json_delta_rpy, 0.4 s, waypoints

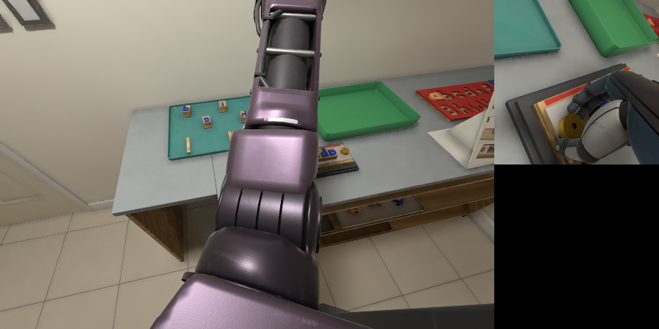R 71 -517 55, 5 6 -100, -56 -83 -8, 31, tips 13 18 105, 20 61 106, 5 61 105, -9 34 55, -18 33 50. Base. Head -74 53. Camera 70 -75 593, 16 -58 -80, -96 -27 0

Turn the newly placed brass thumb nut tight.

{"arm": {"position": {"x": -2.2, "y": -0.7, "z": -0.4}, "rotation": {"roll": -0.1, "pitch": -0.1, "yaw": -0.2}, "thumb": {"thumb_x": -0.2, "thumb_y": -0.4, "thumb_z": -0.1}, "index": {"index_x": -0.1, "index_y": 0.7, "index_z": -0.1}, "middle": {"middle_x": 0.0, "middle_y": -0.2, "middle_z": -0.1}, "ring": {"ring_x": -0.1, "ring_y": 0.3, "ring_z": 0.1}, "little": {"little_x": 0.2, "little_y": 0.0, "little_z": 0.0}}, "base": {"forward": -0.1, "left": 0.1, "turn_left": 0.0}}
